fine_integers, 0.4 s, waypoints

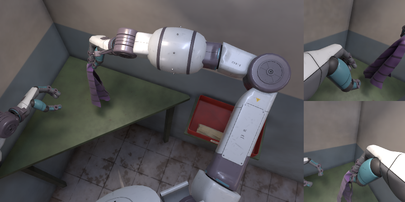R 749 -93 401, -3 42 -91, 100 8 1, 0, tips 22 45 154, 31 63 155, 7 64 156. L 723 113 261, -6 -71 -71, -100 8 1, 40, tips 21 -28 153, 30 -89 155, 6 -89 154. Base. Camera 111 -87 1286, 40 -16 -90, -38 -92 0
74949,-9327,40109,-18889,-20572,-4317,0,2174,4549,15408,3096,6299,15508,663,6408,15636,72333,11281,26075,16793,-18136,6893,4049,2122,-2788,15320,2961,-8872,15493,597,-8882,15424,0,0,0

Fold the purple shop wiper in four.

74949,-9330,40116,-18891,-20568,-4318,0,2446,7674,14153,2888,4256,14621,638,5103,14996,72331,11283,26074,16793,-18136,6892,4014,2138,-2809,15307,2963,-8863,15496,595,-8858,15417,-10,11,0
